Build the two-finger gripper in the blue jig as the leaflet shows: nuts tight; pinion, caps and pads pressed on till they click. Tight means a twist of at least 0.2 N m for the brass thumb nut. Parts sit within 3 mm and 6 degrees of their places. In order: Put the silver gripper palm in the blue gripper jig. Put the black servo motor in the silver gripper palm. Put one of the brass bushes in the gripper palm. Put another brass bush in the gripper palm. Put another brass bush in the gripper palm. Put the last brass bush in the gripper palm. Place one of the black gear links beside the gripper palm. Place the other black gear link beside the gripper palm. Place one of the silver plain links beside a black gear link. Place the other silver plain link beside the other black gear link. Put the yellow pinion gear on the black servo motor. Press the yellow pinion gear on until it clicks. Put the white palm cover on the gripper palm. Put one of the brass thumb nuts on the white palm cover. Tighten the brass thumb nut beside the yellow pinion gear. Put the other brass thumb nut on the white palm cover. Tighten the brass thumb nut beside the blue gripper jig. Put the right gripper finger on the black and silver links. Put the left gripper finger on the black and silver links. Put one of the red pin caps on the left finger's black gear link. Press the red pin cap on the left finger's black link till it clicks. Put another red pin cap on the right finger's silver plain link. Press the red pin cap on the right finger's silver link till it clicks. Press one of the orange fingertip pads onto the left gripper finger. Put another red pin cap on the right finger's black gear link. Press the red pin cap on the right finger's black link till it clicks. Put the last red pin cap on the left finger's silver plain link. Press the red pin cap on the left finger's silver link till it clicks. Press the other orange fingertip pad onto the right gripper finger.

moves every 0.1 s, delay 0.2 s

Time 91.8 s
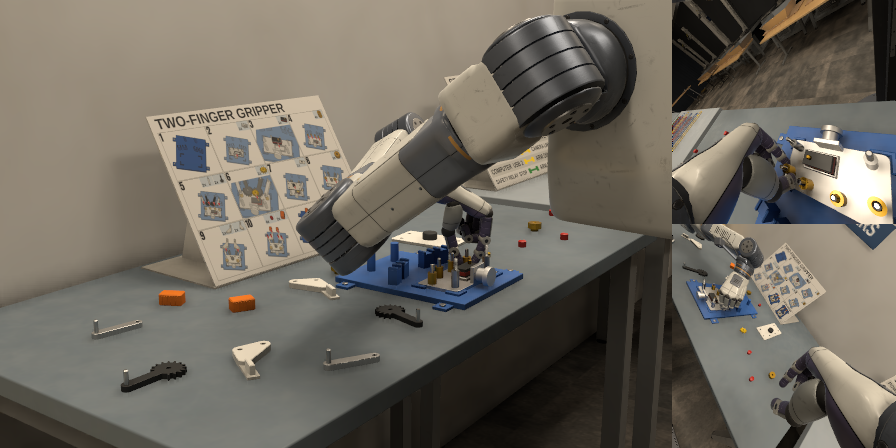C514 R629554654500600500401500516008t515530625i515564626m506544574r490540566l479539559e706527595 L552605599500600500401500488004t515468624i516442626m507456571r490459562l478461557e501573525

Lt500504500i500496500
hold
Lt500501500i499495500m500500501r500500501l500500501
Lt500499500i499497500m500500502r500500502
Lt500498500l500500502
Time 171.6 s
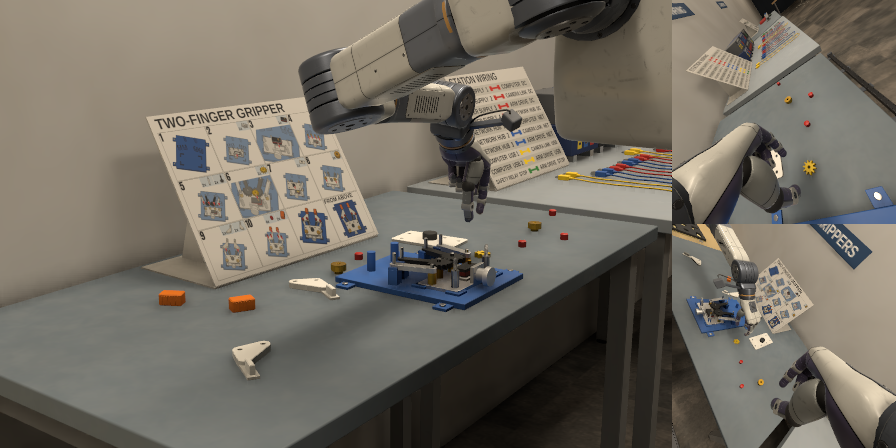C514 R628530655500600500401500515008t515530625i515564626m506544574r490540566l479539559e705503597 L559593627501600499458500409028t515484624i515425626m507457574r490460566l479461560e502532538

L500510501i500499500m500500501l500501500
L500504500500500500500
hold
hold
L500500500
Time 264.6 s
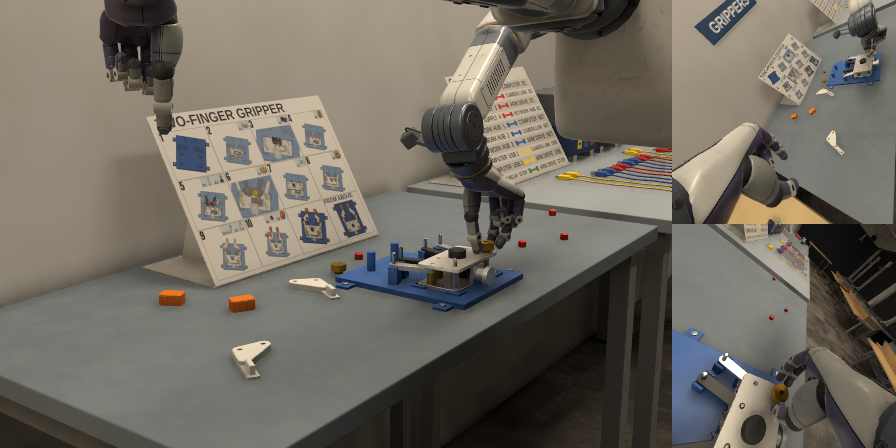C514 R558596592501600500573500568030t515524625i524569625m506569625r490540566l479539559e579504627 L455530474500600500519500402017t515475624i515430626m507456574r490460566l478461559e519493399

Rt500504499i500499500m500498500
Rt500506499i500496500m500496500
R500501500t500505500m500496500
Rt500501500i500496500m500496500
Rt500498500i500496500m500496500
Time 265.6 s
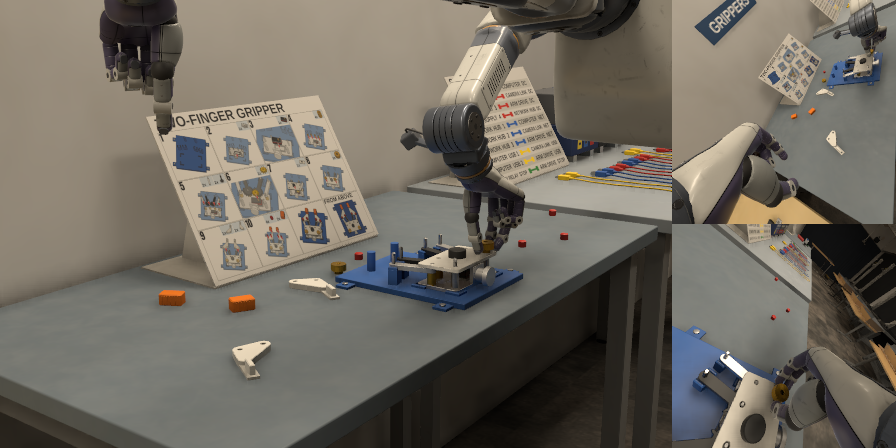C514 R558597592500600500573500569022t515526624i524563625m506563625r490540566l479539559e579504627 L455530474500600500519500402017t515475624i515430626m507456574r490460566l478461559e519493399

R500500500500533500500i499494499m500494498r500500497l501501497
R501500500500544500500t502510498r500500497
R500500500500553500500l500500498
R500500500500556500500r500500497l500500498e526511514
R500500500500559500500
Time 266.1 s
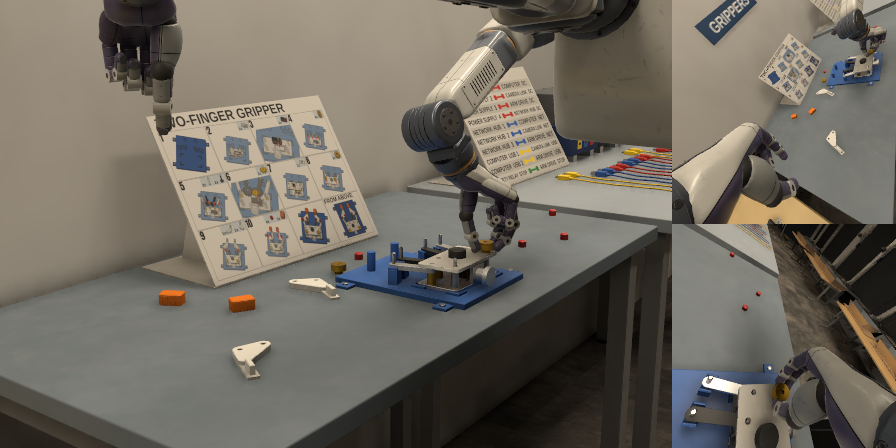C514 R558597592500600500596500527019t514529624i523563625m506562625r490540561l479540555e583508629 L455531474500600501519500402017t515475624i515430626m507456574r490460566l478461559e519493399

R500500500500559500500r500501497l500501498e536507517
R501500500500559500500
R500500500500559501500e546503517
R501500501500559501500t501511497r500501499l500501499
R501500501500559501500
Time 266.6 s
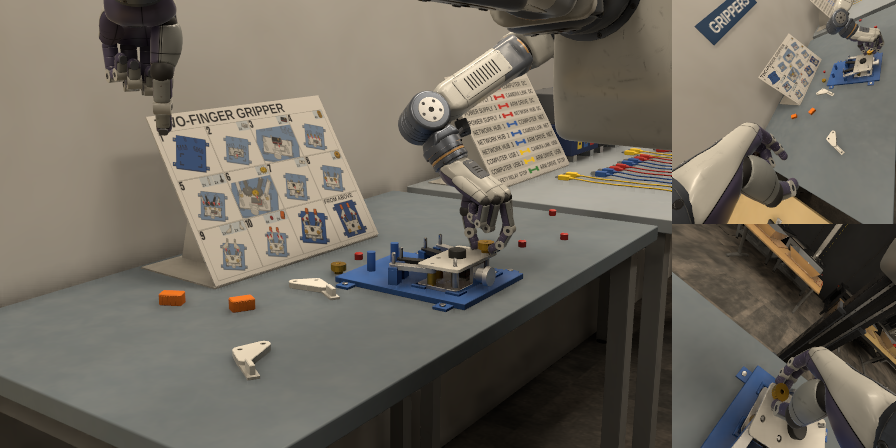C514 R558597592501600500582500443019t515529624i523563625m506562625r490540558l478541552e598512636 L455531474500600501519500402017t515475624i515430626m507456574r490460566l478461559e519493399

R501501500500559500500e553500510
R500501500500559500500r500501499l500500499
R500500500500559501500e550491505
R501501500501558501500e541486503
R501500500500549501500e528482502
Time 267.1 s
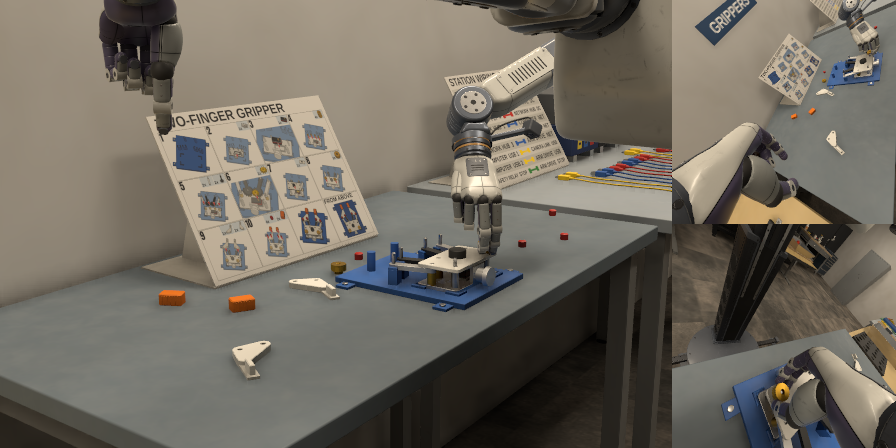C514 R558597592501600500488501401019t514529624i523563625m506563625r490542556l478541551e622513642 L455530474500600501519501402017t515475624i515430626m507456574r490460566l478461559e520493399

R501500500500539501500
R501501499500534501500e521502498
R501500499500533501500
R501500499500534501500
R501500499500534500500t503511497r499501500
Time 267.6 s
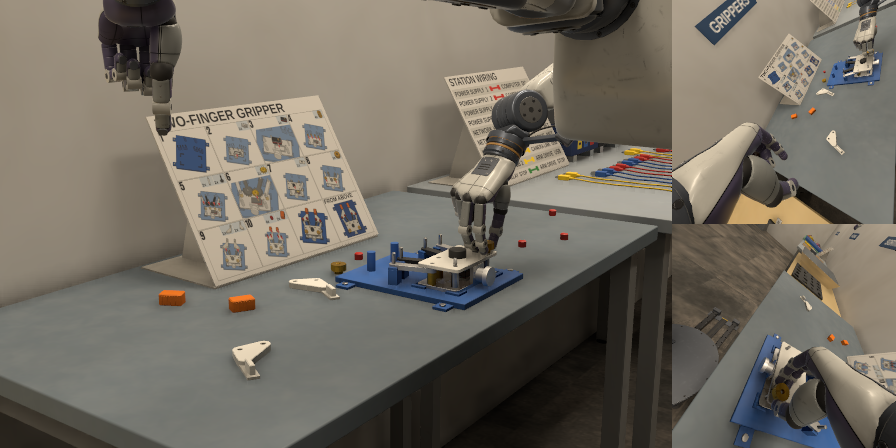C514 R558597592501600500424501435019t514529624i523563625m506563625r490542556l478541551e636508643 L455531474501600501519501402017t515475624i515430626m507456574r490460566l478461559e520493399

R500501499501536500500
R500501499501542500500
R500500500501550500500
R500500500501555500500e494545485
R499500500501558500500
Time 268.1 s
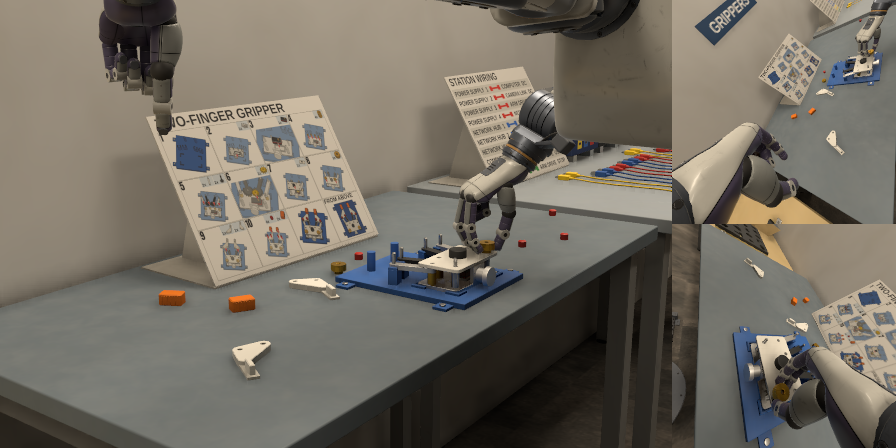C514 R558597592501600500401501484019t514529624i523563625m506563625r490543556l478541551e648522638 L455530474500600501519500402017t515475624i515430626m507456574r490460566l478461559e519493399

R499500500501560500500e466550482
R499500500501559500500
R500500500501548500500t505511497
R500500499501534499500e471528483
R500500499501523499500
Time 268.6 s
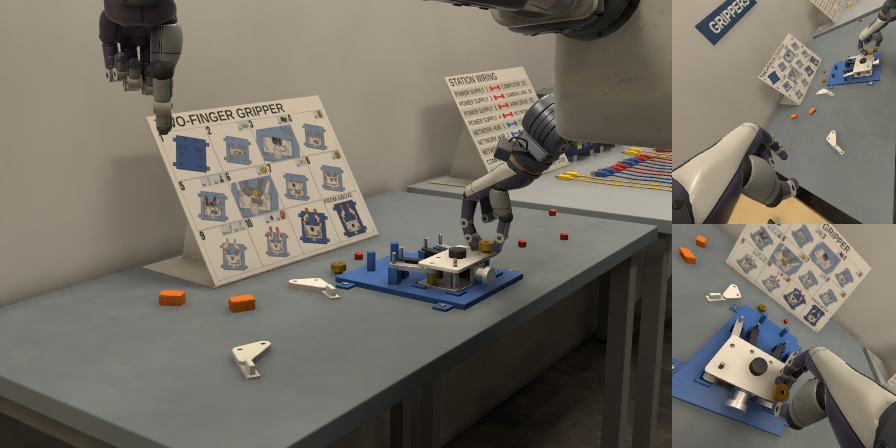C514 R558597592500600499436500576019t512529624i523562625m507562625r490543556l478541551e639544630 L455530474500600501519500402017t515475624i515430626m507456574r490460566l478461559e519493399

R499500499501519499500
R499500499501519499500t509511498
R498500497500518499500e474501499
R498500497499519500500e454471518
R498500499500520499500e440449529
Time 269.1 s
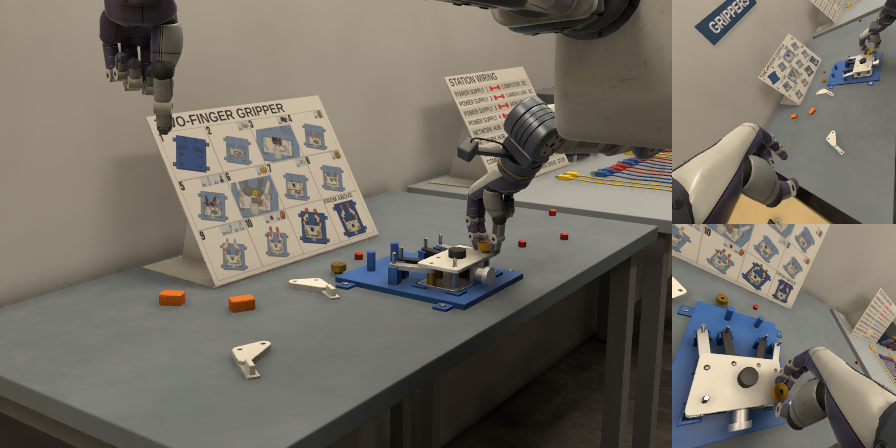C514 R558597592500600500469500595018t512529624i524563625m506561625r490543556l478541551e630554623 L455530474500600500519500402017t515475624i515430626m507456574r490460566l478461559e519493399

R499500501500522499500e441448522
R500499500501523498500e451461510
R500499500500523499500e462471503
R500499500500523499500e470480499
R500500501500523499500e476485498
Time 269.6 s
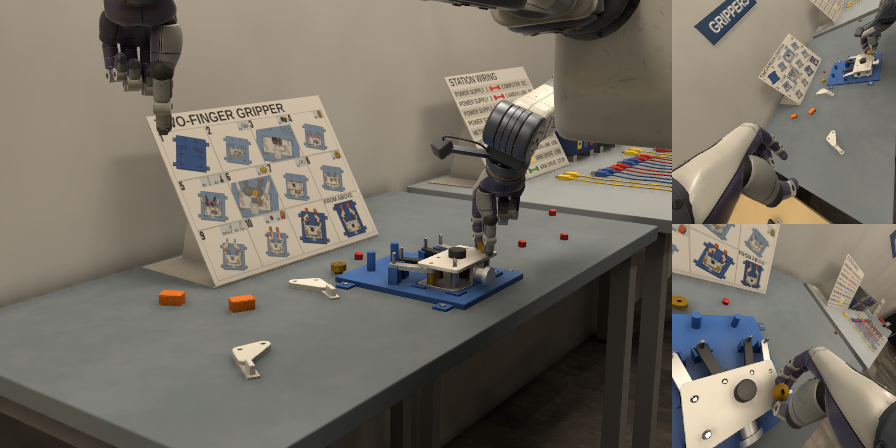C514 R558597592499600500499500600019t514529624i523563625m507563625r490543556l478541551e607537631 L455531474500600500519500402017t515475624i515430626m507456574r490460566l478461559e519493399

R500500500500517499500
R500499500
hold
hold
Rt505509498i499496499m499495498
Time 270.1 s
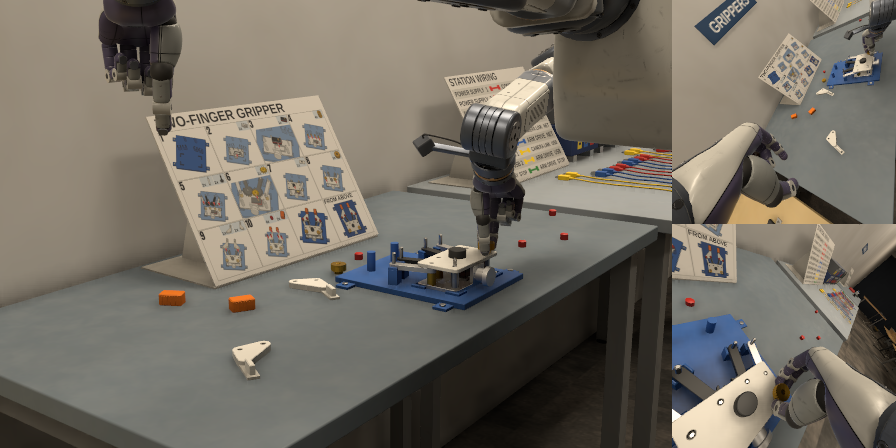C514 R558597592500600500529500596019t514529624i523562625m507563625r490543556l478541551e598531631 L455531474501600500519500402017t515475624i515430626m507456574r490460566l478461559e519493399

Rt502504499i500499499m500498499
Rt500499500i500501500m500501500
Rt500497500i500503500m500503500
Rt500495500i500505500m500505500
Rt501496500i500506500m500505500r500499504l500499501
Rt501498500i500504500m500503500l501498505
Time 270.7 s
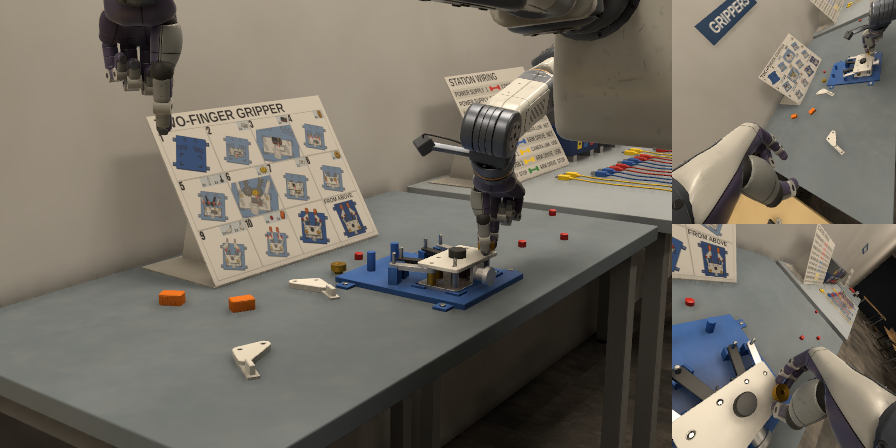C514 R558597592500600500529500596024t514526625i524565625m506566625r490543556l478541551e598531631 L455530474500600501519500402017t515475624i515430626m507456574r490460566l478461559e519493399

Rt501500500r501497504l501499504
Rr500499505
Rr500499505l500500502
Rr500501503
R500499500500492500500r500500502l500500502e498492502
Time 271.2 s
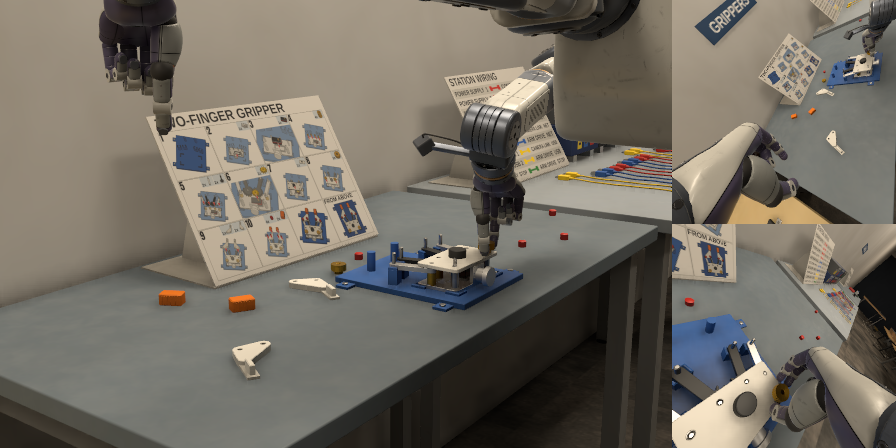C514 R558597592500600500529500596031t515524625i524570625m506570625r490540562l478540555e598531631 L455531474500600501519500402017t515475624i515430626m507456574r490460566l478461559e519493399

R500498500500483500500
R500497501500470500500l501500502
R500498500500461500500e507473513
R500499500500455500500
R500500500500454500500l500499501e514466515
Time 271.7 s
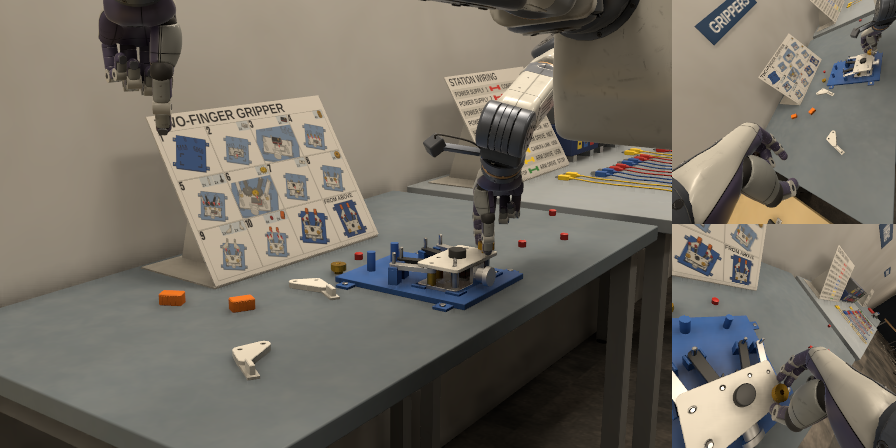C514 R558596592500600500502500600031t515524625i524570625m506570625r490540566l479540558e598527633 L455531474501600501519500402017t515475624i515430626m507456574r490460566l478461559e519493399

R501501500500460500500
R500501500500470500500e518483510
R500501500500483500500
R500501500
hold
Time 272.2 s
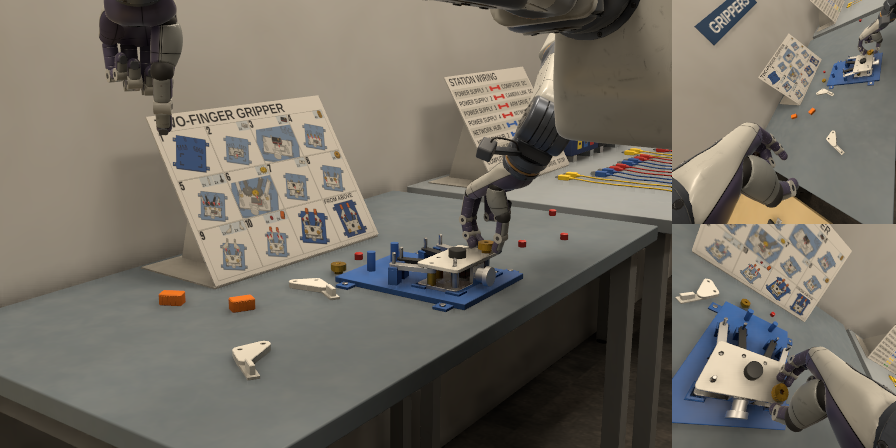C514 R558596592500600500442500581031t515524625i524570625m506570625r490540566l478539559e604514639 L455531474500600501519500402017t515475624i515430626m507456574r490460566l478461559e519493399

hold
hold
Rt500506500i500495500m500495500
R500501500
Rt500506500i500495500m500494500
Rt500500499i500495500m500494500
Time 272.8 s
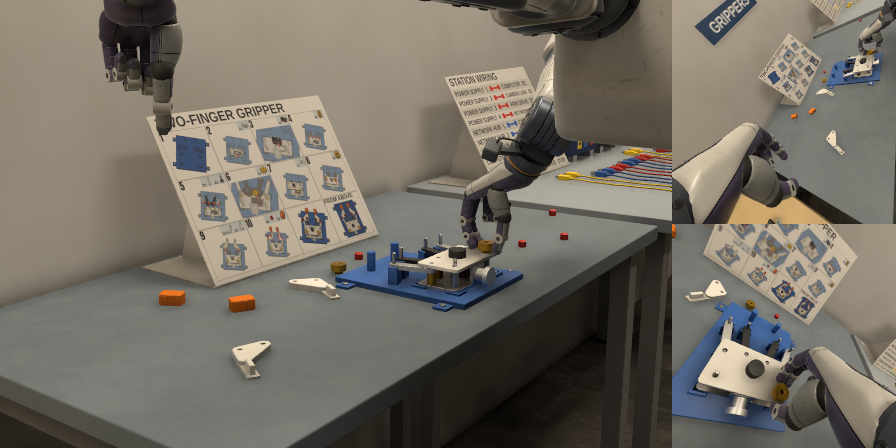C514 R558597592500600500440500580025t515527625i524567625m506567626r490540566l478539559e606513639 L455530474500600501519500402017t515475624i515430626m507456574r490460566l478461559e519493399

R499500501t500499500i500495500m500499500
Rt501514496i499495498m500494497r500500499l501500499
Rt503529490i498490496m499489494r500500497l501501498
Rt505539483i497485494m499484492l501500497
Rt504536484r500500497l501500497
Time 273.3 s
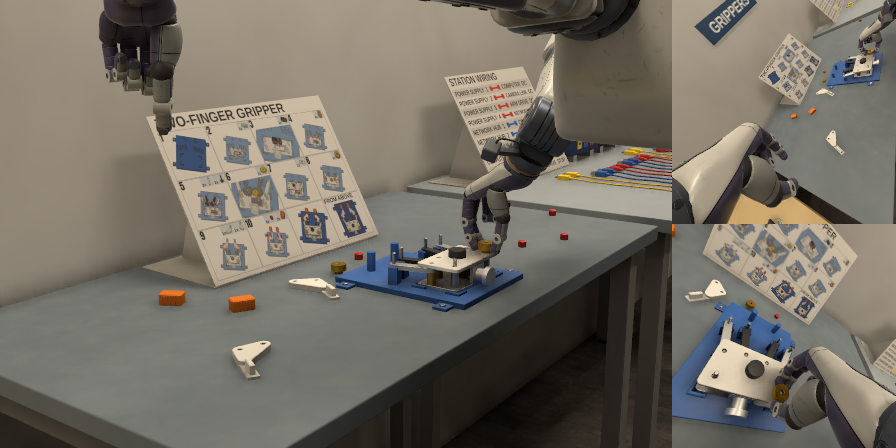C514 R558597592500600500440500580019t515528624i524562625m507563625r490540565l479539559e606513639 L455531474500600501519500402017t515475624i515430626m507456574r490460566l478461559e519493399

R500500500500501500500i498483493r500500497
R500500500500504500500r500500497l500500498
R500500500500508500500r500500497l500500498
R500500500500513500500
R500500500500518500500t502528489i497488496m499487495r500501497l500501498
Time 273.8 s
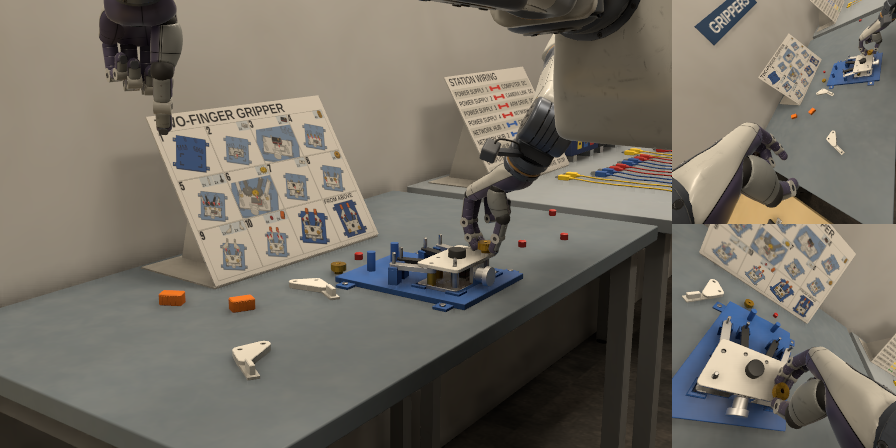C514 R558597592500600500443500582017t516531624i525562625m506562625r490540560l479539555e606514639 L455530474500600501519500402017t515475624i515430626m507456574r490460566l478461559e519493399

R500500500500521500500t503525491i497489497m499489496
R500500500500523500500m499488495l500501498e489515492
R500500501500524500500t506525491i497489496r500501499l500501499
R500500501500525500500t508528489i497488495m500486493l500501499
R501500501500525500500t511532487i497487495m500484493r499501499l500501499
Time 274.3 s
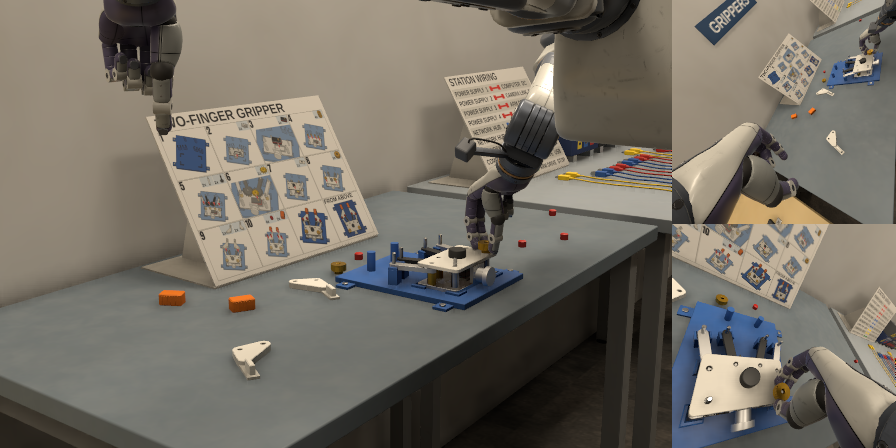C514 R558597592500600500471500596016t511531624i525561625m505563625r490541557l478540552e603521636 L455530474500600501519500402017t515475624i515430626m507456574r490460566l478461559e519493399

R501500500500525499500t512535484i497486494m500482491r499501499e494516492
R501499500500524499500t513535484r500502499
R501499500500521500500t514535484
R501500500500517500500t515535484r500501500e497509495
R500499500500513500500
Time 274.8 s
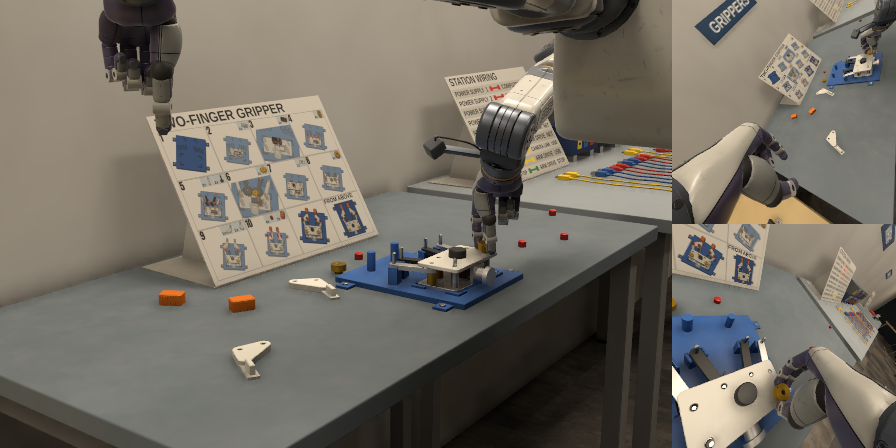C514 R558597592500600500511500599015t508531623i525560624m508563625r490543556l478542551e599529632 L455531474500600500519500402017t515475624i515430626m507456574r490460566l478461559e519493399

R500499500500508500500t517535484
hold
Rt519535484m496481491e499497501
hold
hold
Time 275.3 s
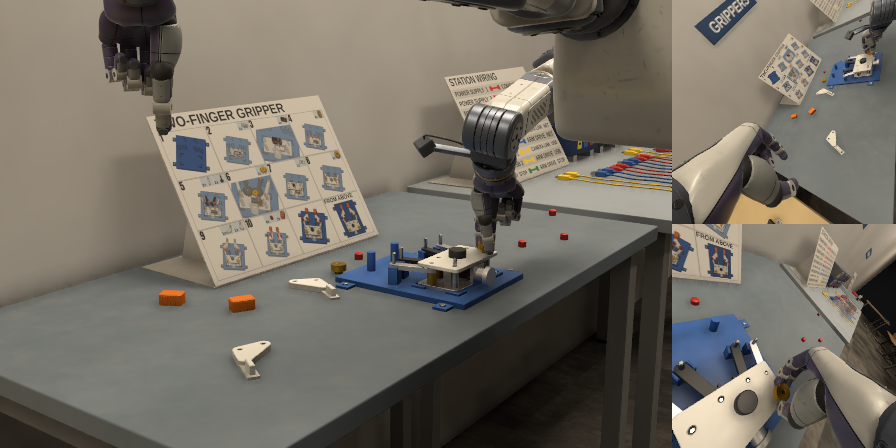C514 R558597592500600500525500597015t508531623i525560624m508564625r490543556l478542551e598532631 L455531474501600500519500402017t515475624i515430626m507456574r490460566l478461559e519493399

Rt519535483i495484493m501485492
Rt510518494i497491497m502492497
Rt499500500i500499500m501500500
Rt499498500i500502500m500502500
R500500501t500496500i500504500m499504500
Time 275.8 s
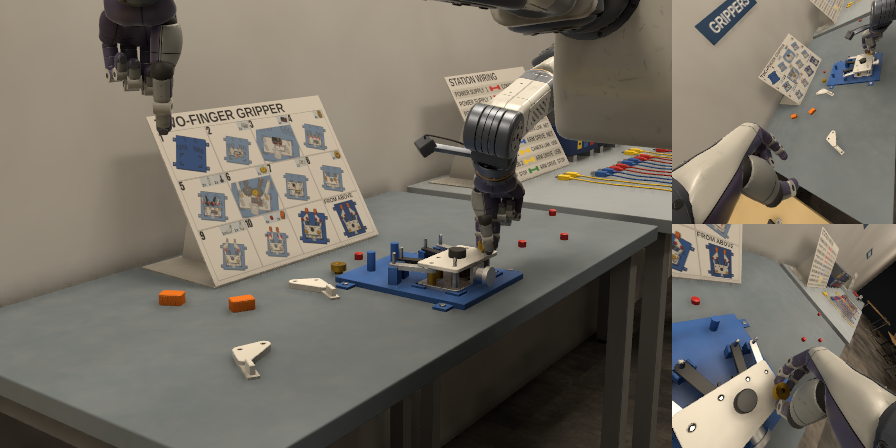C514 R558597592500600500525500597015t510531624i526561625m504562625r490543556l478542551e598531631 L455531474500600501519500402017t515475624i515430626m507456574r490460566l478461559e519493399

Rt503493500i500507500m500507500r500499502l500499501
Rt506494500i499506500m501506500r500500504l501498505
Rt505497500i498503500m502503500r500499504l500499504
Rr500497504l501498504
Rt501501501i499500501r500498504l501499504
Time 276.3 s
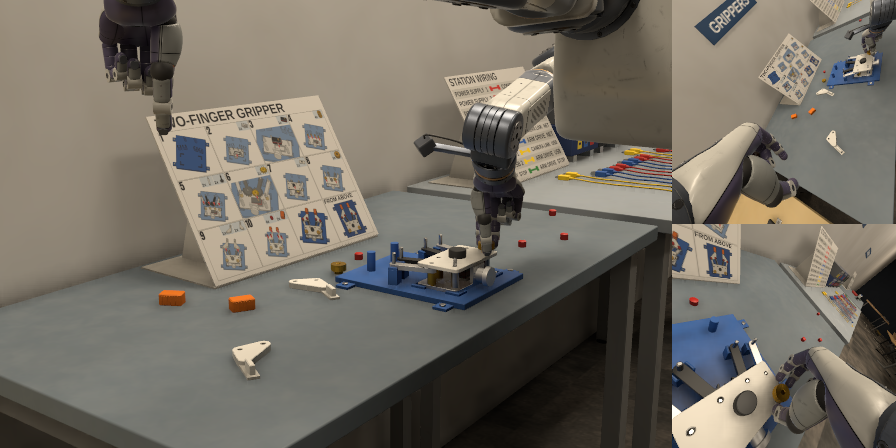C514 R558597592500600500526500597031t512523624i525569625m504569625r490543559l478540554e598531631 L455531474500600501519500402017t515475624i515430626m507456574r490460566l478461559e519493399

Rt501501501r500499505l501500504
R500499500500495500500m501500500
R500498500500487500500
R500497500500475500500
R500497500500464500500e505474512
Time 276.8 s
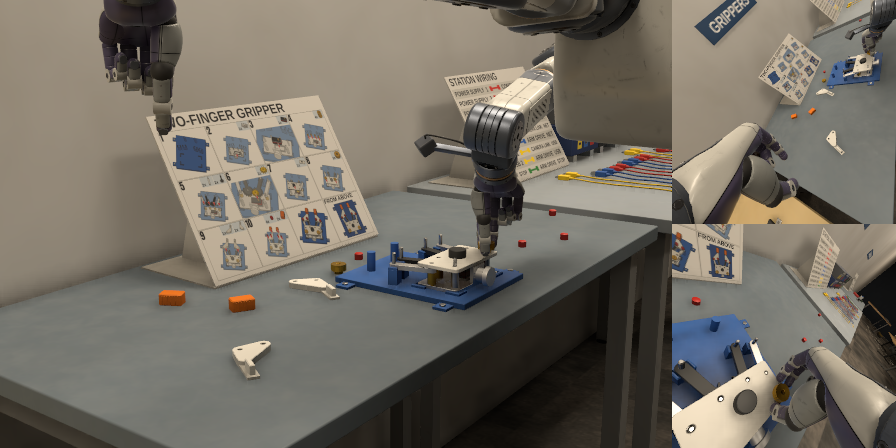C514 R558597592500600500522500598030t515524625i524569626m506569625r490540565l479539559e598531631 L455531474500600501519500402017t515475624i515430626m507456574r490460566l478461559e519493399

R500498500500456500500
R500500500500454500500e514466516
R501501500500458500500
R501502500500466500500
R500502500500478500500e517491507
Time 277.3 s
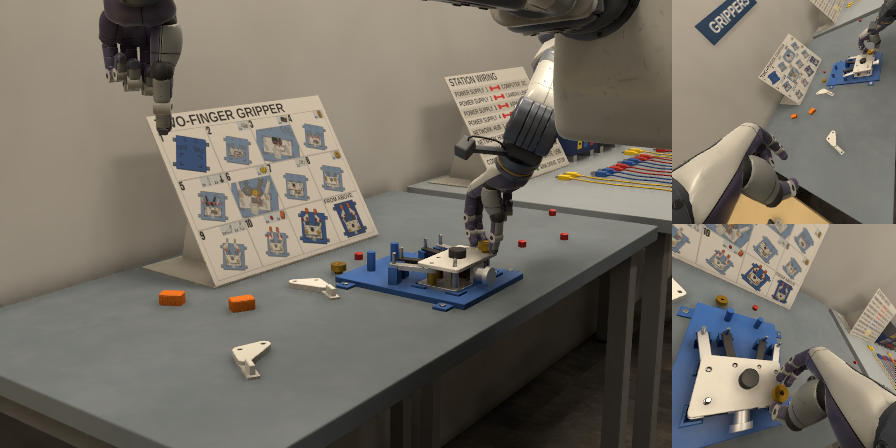C514 R558596592500600500460500591030t515524625i524569626m506569625r490540566l479539559e602519636 L455531474500600501519500402017t515475624i515430626m507456574r490460566l478461559e519493399

R500501500
hold
R500500500499500500500
hold
R500500500500500500500
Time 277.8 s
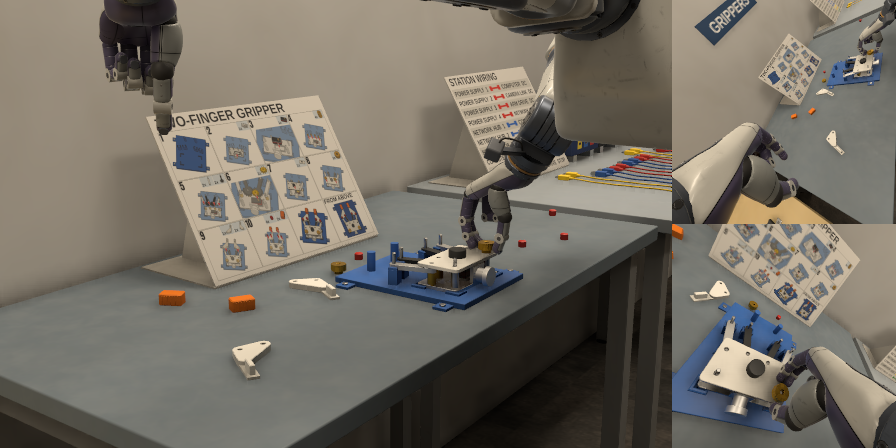C514 R558596592500600500437500578030t515524625i524569626m506569625r490540566l479539559e608514640 L455530474500600501519500402017t515475624i515430626m507456574r490460566l478461559e519493399

hold
R500500500
Rt500506500i500494500m500496501
hold
R500501501t500506500i500494500m500495500e506506500
Rt500500499i500494500m500494500
Ri500498500m500494500
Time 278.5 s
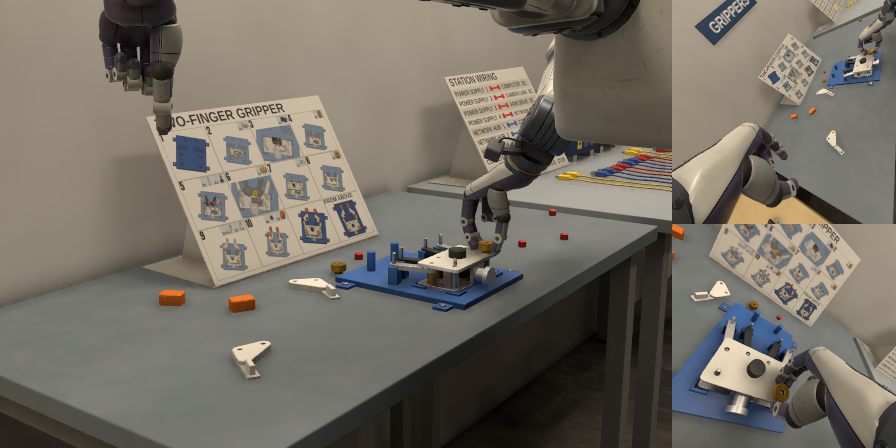C514 R558596592500600500437500578022t515528625i524564626m506566626r490540566l479539559e608514640 L455531474500600501519500402017t515475624i515430626m507456574r490460566l478461559e519493399

Rt501509498i499496499m500497499
Rt502524493i498490496m499493496r500500498l500500498
Rt503530490i498487495m499490494r500500497
Rm499489495r500500497l501500497
Ri497486495m500489495r500500497
Rt503528490r500500497l501501498
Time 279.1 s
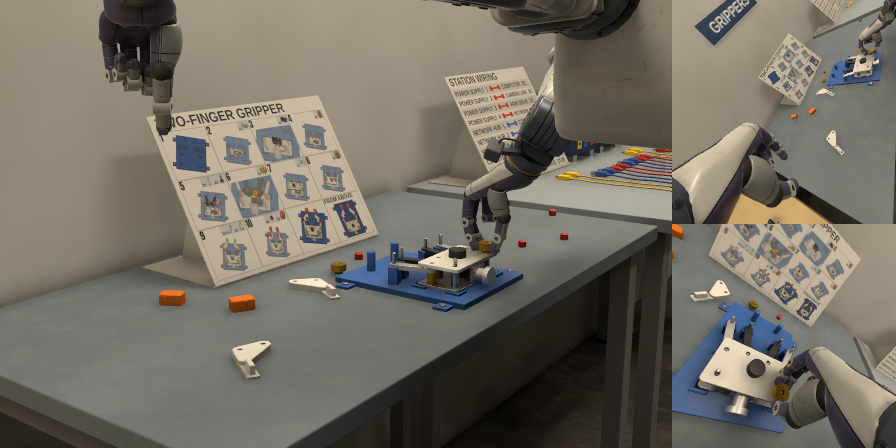C514 R558597592500600500437500578017t515530624i524561626m506562625r490540564l479539558e609515640 L455531474500600501519500402017t515475624i515430626m507456574r490460566l478461559e519493399

R500500500500504500500t503529489i497485495m500488495r500500497l500500498e503509499
R500500500500509500500r500500497l500500498
R500500500500515500500i498485494m499488494l500500498
R500500500500519500500r500501498l500501498
R500501500500523500500t505531488i497485494m499486494r500501498l500501498e485513492
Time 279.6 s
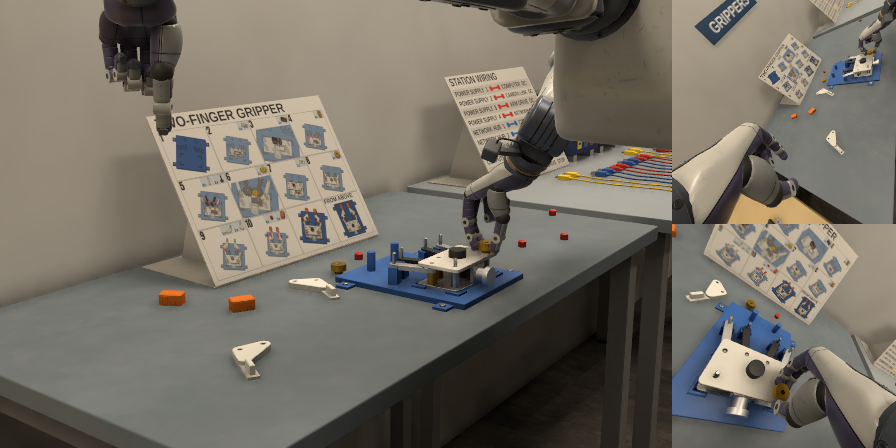C514 R558597592500600500441500581017t514530624i524561626m506562625r490540559l479540554e610518639 L455531474500600500519500402017t515475624i515430626m507456574r490460566l478461559e519493399

R501500501500526500500t507534486i497484494m499484493
R501500501500527500500t510536483i496483493m499483491r499501499l500501499e484514489
R501500501500527500500m500482491
R501500501500525500500t514535484r500501499
R501500501500523499500r500502499
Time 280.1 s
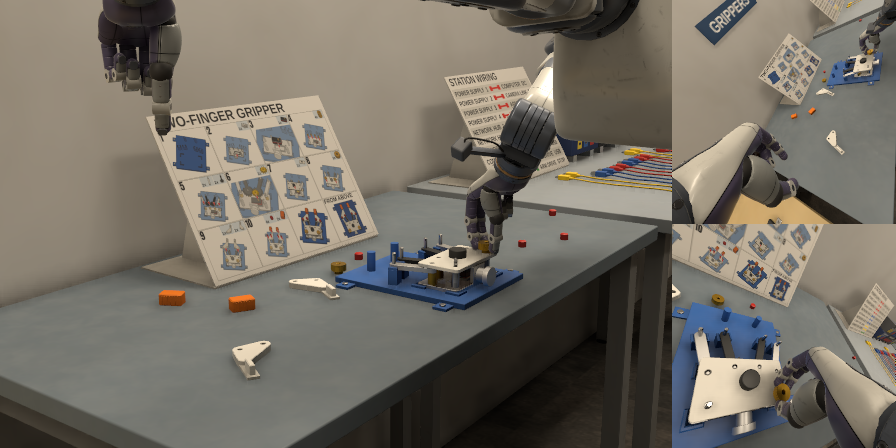C514 R558597592500600500471500596015t509531624i525559625m505563625r490541557l479541552e604525635 L455531474501600501519500402017t515475624i515430626m507456574r490460566l478461559e519493399

R501500500500519500500
R500500500500514500500t518535484i497481492e495508494
R500500500500508500500
Rt520535484
hold
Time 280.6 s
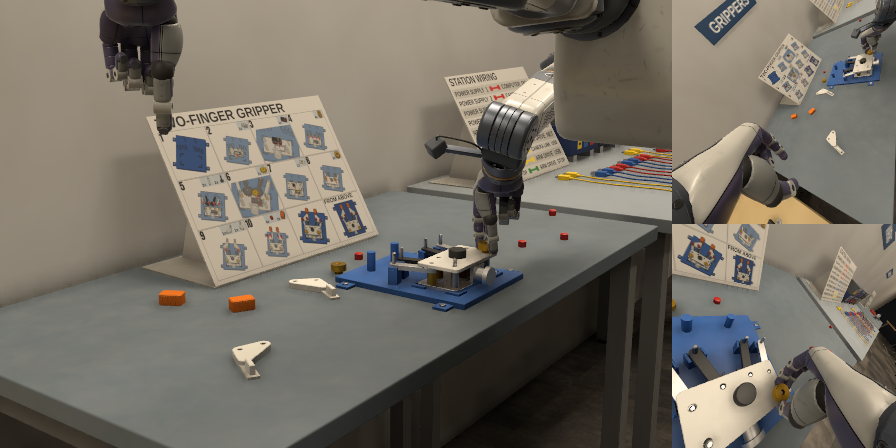C514 R558597592500600500509500600014t506532623i524560625m508562625r490543556l478542551e602532632 L455530474500600500519500402017t515475624i515430626m507456574r490460566l478461559e519493399

Rt521535483
hold
Rt512519494i497490496m498491496
Rt499500500i500499500m500499500
Rt500498500i500502500m501502500
Rt501496500i500504500m501504500
Rt504491500i500510500m500509500r500499502l500499501
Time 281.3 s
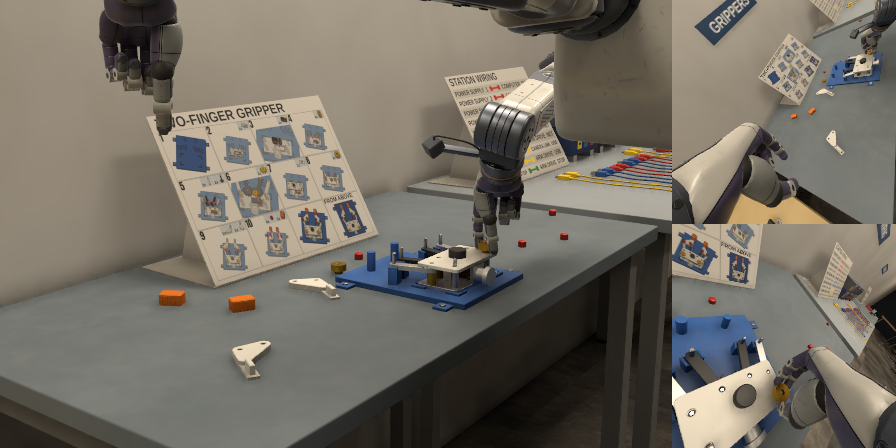C514 R558597592500600500511500599016t504531623i526561625m507563625r490543556l478542551e601532632 L455530474500600501519500402017t515475624i515430626m507456574r490460566l478461559e519493399

Rt508491501i499510500m499509500r500496503l500498504
Rt508495501i499506500m499504500r500499505l500499503
Rt505499501i499501500m499499500r500499503l501499505
Rt503501500i499499500r500500502
Rr500501504l501499504
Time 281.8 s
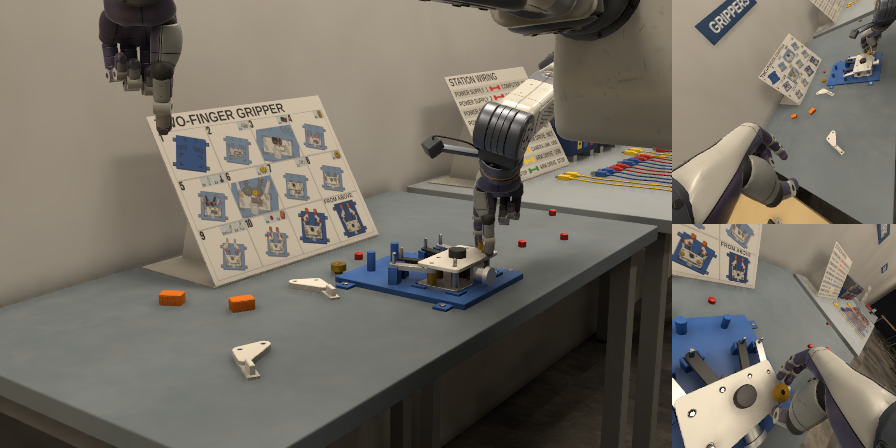C514 R558597592500600500512500599036t513521624i525572625m507572625r490541560l478540554e601532632 L455531474500600501519500402017t515475624i515430626m507456574r490460566l478461559e519493399

Rt501501500r500501504l500500502
Rr500500502l500500502
Rr500499501
Rr500499501
hold
R500499500r500500501
R500496500
R500491500e497493502
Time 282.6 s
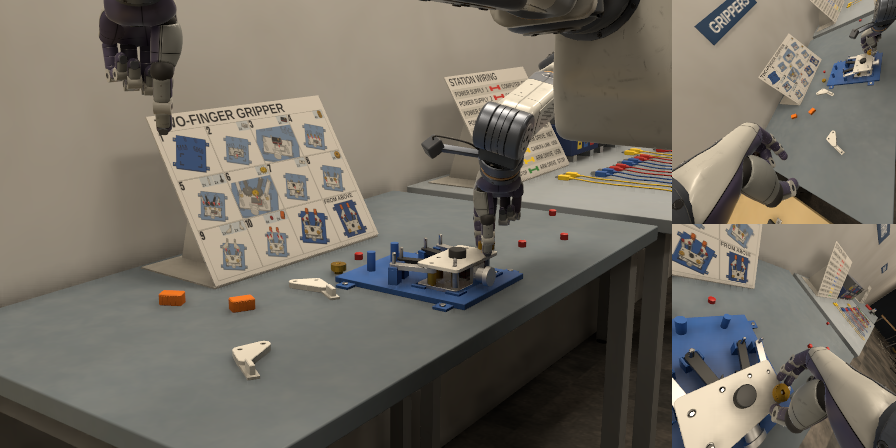C514 R558597592500600500512500599033t515523624i524571625m507570625r490540565l478539560e601532632 L455531474500600501519500402017t515475624i515430626m507456574r490460566l478461559e519493399

R500479500e492480505
R500469500e487467507
R499464500e486462507
R500468499e488466505
R500478499e491474503
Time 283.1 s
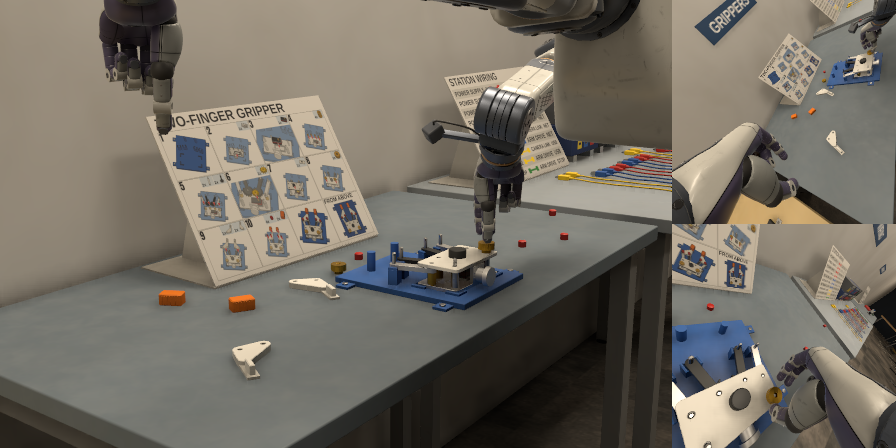C514 R558590592500600500512500599033t515523624i524571625m507570625r490540566l479539560e599525633 L455530474500600501519500402017t515475624i515430626m507456574r490460566l478461559e519493399

R500489500e494485500
Re497492500
R500499501
hold
hold
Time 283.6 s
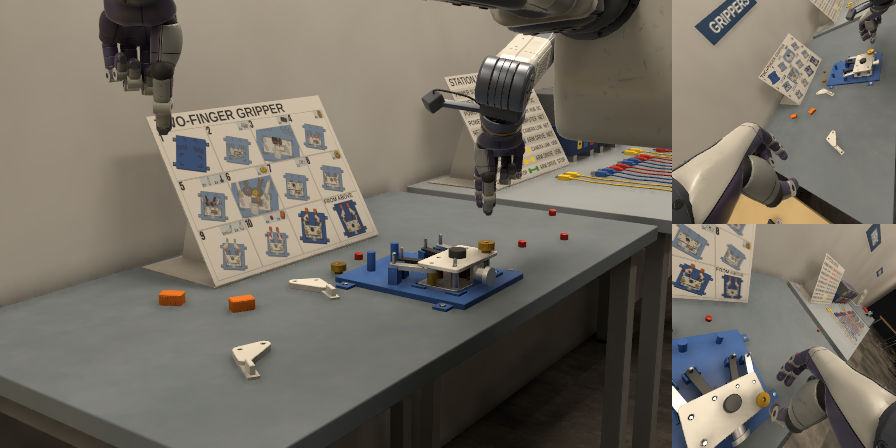C514 R558580592500600500512500599033t515523624i524571625m507570625r490540566l479539560e595514635 L455530474500600501519500402017t515475624i515430626m507456574r490460566l478461559e519493399

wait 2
R501500500499500499500
R503501502498500498500
R505502504496499496500
R507503506493499495500e518502507
R510504508491498493500e524502509
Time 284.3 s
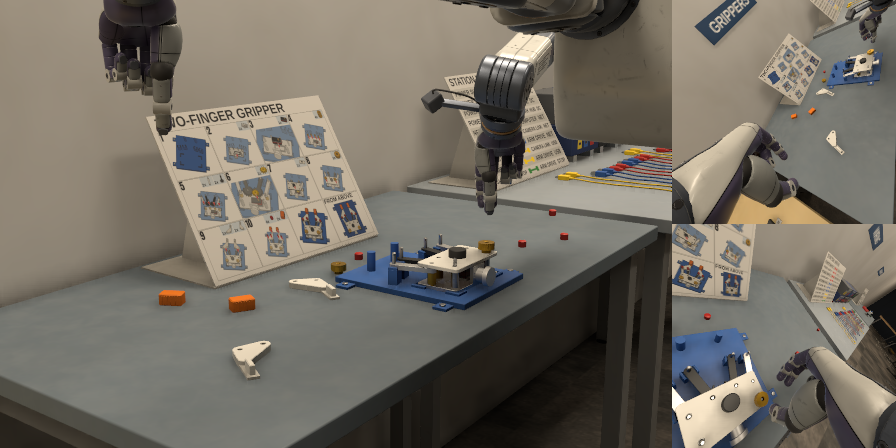C514 R559580592502600498512502599033t515523624i524571625m507570625r490540566l479539560e596514635 L455531474500600501519500402017t515475624i515430626m507456574r490460566l478461559e520492399

R513504509489497493500e530504509
R514503511487496493500e535500510
R515503512485496493500e540500510
R516501514484495494500e544498509
R518500515483494495500e548499507
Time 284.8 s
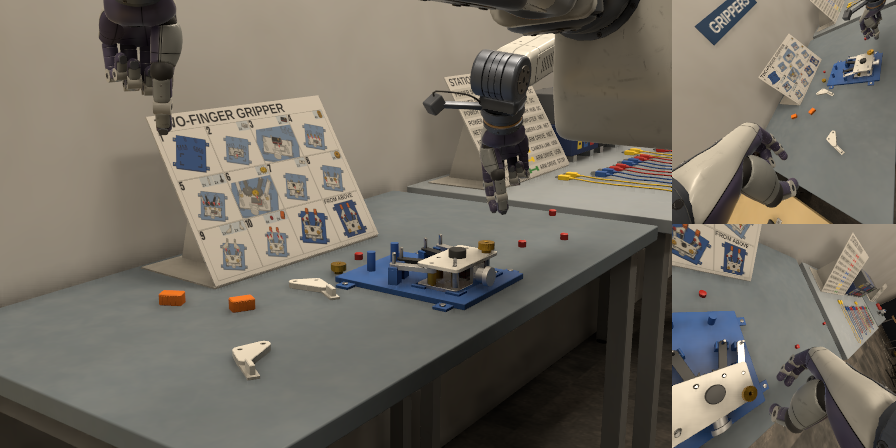C514 R564582596513597481508518598033t515523624i524571625m507570625r490540566l479539560e608514639 L455531474500600501519500402017t515475624i515430626m507456574r490460566l478461559e519493399

R519498517482494497500e554496506
R520495519481493500500e558494502
R521492521482492503500e561493498
R522490523483491506500e564491494
R523487526485490508500e564491489
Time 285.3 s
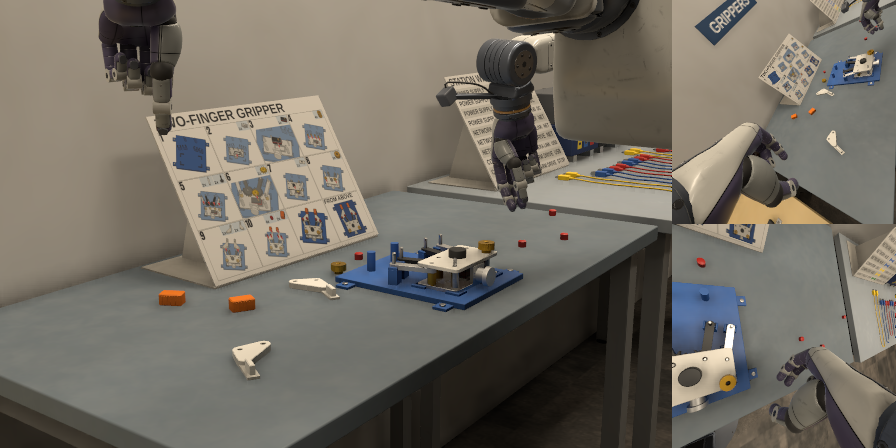C514 R574581603522587456500545589033t515523624i524571625m507570625r490540566l479539560e631513643 L455531474501600501519501402017t515475624i515430626m507456574r490460566l478461559e520493399

R524484529488490511500
R526481531491489513500
R527478532494489515500
R529475534498489515500
R531473535502489516500
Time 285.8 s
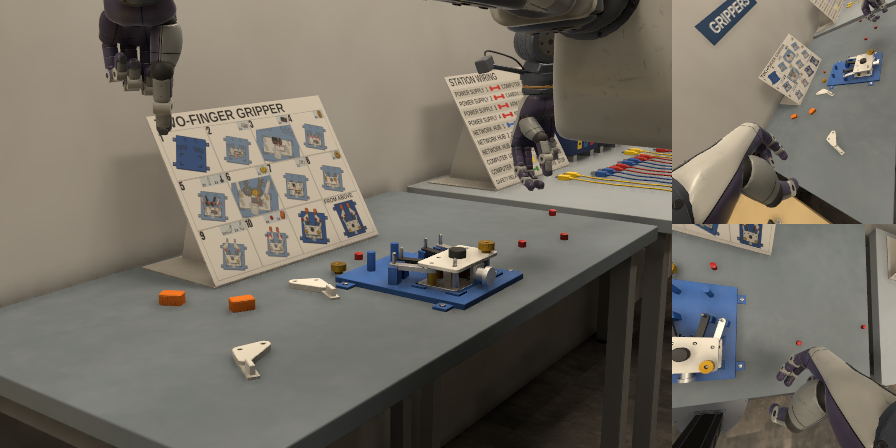C514 R585573615517579441477561576033t515523624i524571625m507570625r490540566l479539560e662507637 L455531474500600501519501402017t515475624i515430626m507456574r490460566l478461559e520493399

R533472536506489516500
R534470535509490515500
R535468534512490513500e540477459
R535467531514490511500e535475459 Le500501500
R535467529516491509500e530475459
